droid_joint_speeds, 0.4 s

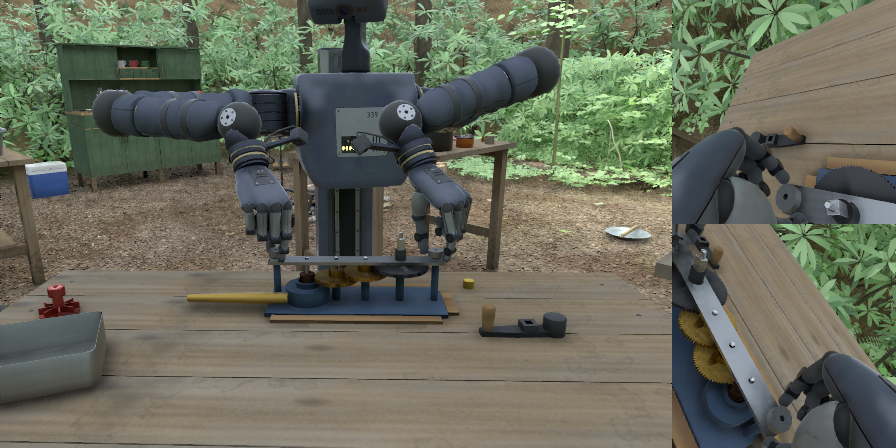R joints 97 66 -97 120 68 -59 43, 514 -235 96, -1 0 -100, 95 30 -1, 19, tips 15 23 124, 15 71 125, 7 43 73, -10 41 64, -22 40 57. L joints 106 11 -109 93 -110 85 -70, 573 18 96, 0 0 -100, -90 -44 0, 18, tips 15 -23 124, 15 -70 125, 6 -44 72, -10 -40 63, -21 -39 57. Torso joints 587. Base. Camera 1305 -274 360, -95 17 -27, 18 98 -1

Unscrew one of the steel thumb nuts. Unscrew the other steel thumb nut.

[-0.07, -0.52, 0.08, 0.04, -0.44, -1.35, 2.12, 0.81, 0.000, 0.000, 0.000, 0.000, 0.000, 0.000, -0.002, 0.000, 0.002, 0.000, -0.001, 0.003, 0.002, -0.001, 0.003, -0.04, 0.54, 0.03, 0.27, -0.05, -1.14, -1.82, 0.81, 0.000, 0.000, 0.000, 0.000, 0.000, 0.000, -0.001, 0.003, -0.001, 0.000, -0.001, 0.006, -0.001, 0.000, 0.004, 0.000, 0.000, 0.000, 0.000]
